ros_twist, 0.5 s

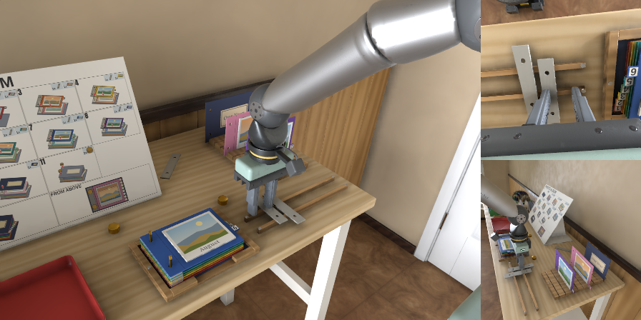R 508 240 27, 0 0 -100, 1 100 0, 32. Camera 51 685 536, 65 -54 -53, -61 -79 6

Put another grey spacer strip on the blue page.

twist: {linear: {x: 0.001, y: 0.018, z: 0.002}, angular: {x: 0.00, y: 0.00, z: 0.00}}
gripper: {position: 0.032}
